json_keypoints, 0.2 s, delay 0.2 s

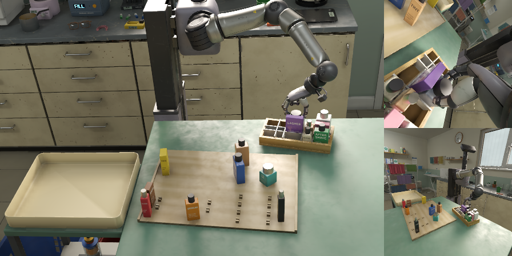R 408 -351 91, 1 2 -100, -97 22 -1, 44, tips 12 10 105, 20 66 105, 6 66 106, -8 35 51. Base. Camera 268 -1876 1102, -13 81 -57, 99 10 -8
{"arm": {"points": [406.4, -353.5, 211.3, 438.9, -357.9, 91.5, 376.9, -343.8, 91.1], "thumb": [12.2, 10.1, 104.9], "index": [20.1, 66.3, 105.3], "middle": [6.0, 66.1, 105.7], "ring": [-8.2, 34.6, 51.5]}, "base": [0.0, 0.0, 0.000]}

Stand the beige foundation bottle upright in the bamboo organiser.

{"arm": {"points": [406.0, -353.9, 216.2, 439.3, -358.5, 96.5, 375.6, -343.9, 96.0], "thumb": [12.3, 10.1, 104.9], "index": [20.0, 68.0, 105.3], "middle": [5.0, 68.1, 105.7], "ring": [-8.2, 33.9, 55.2]}, "base": [0.2, 0.2, 0.000]}
